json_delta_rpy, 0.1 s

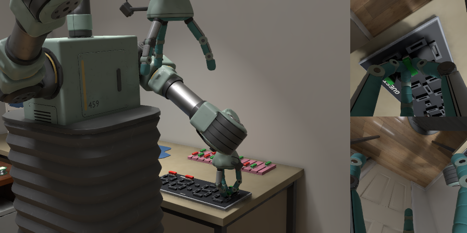R 382 -66 507, 0 0 -100, 0 100 0, 142, tips 0 -82 147, 71 41 147, -71 41 147. L 222 409 34, 0 -1 -100, -4 -100 1, 5, tips 0 13 145, 5 -8 144, -4 -8 142. Base. Camera 948 -781 590, -60 77 -21, 79 61 -3

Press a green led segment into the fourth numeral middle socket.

{"left": {"grip": 0.27, "thumb": {"thumb_x": 0.0, "thumb_y": 8.0, "thumb_z": 7.5}, "index": {"index_x": 6.7, "index_y": -5.0, "index_z": 12.4}, "middle": {"middle_x": -6.4, "middle_y": -5.1, "middle_z": 11.2}}}
